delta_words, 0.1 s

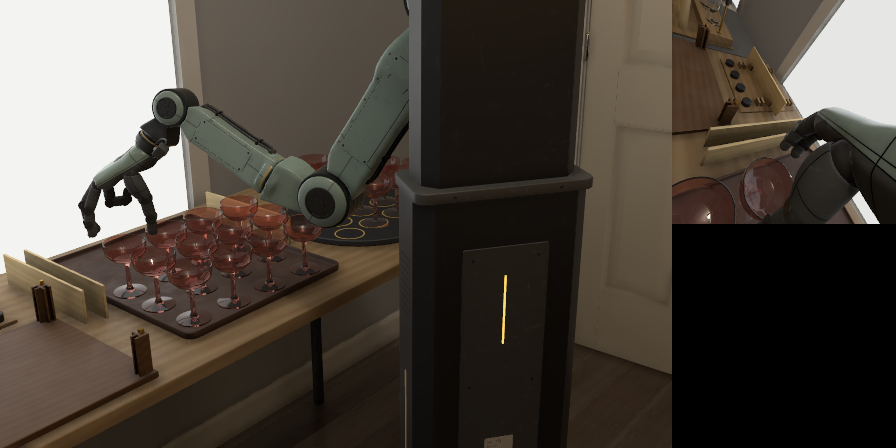R -434 585 1567, 0 100 0, -100 0 5, 96, tips 19 -2 149, 31 113 150, 8 114 150, -13 48 80. Camera 1509, -1 35 94, 100 3 0

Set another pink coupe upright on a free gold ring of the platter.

R right 1 down 16 close 5t501505501i499498500m500497500r500500498
